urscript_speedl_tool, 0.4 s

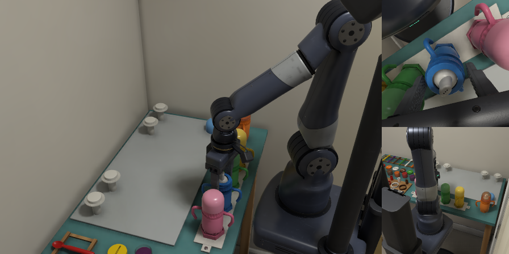R 77 770 825, -1 100 0, -55 0 -84, 65. Base. Camera 883, -1 58 82, 100 1 0

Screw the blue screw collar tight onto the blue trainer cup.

speedl(in_tool([0.000, -0.001, 0.000, -0.01, 0.01, -2.02]), a=5)
rq_move(104)
set_base([0.000, 0.000, 0.000])
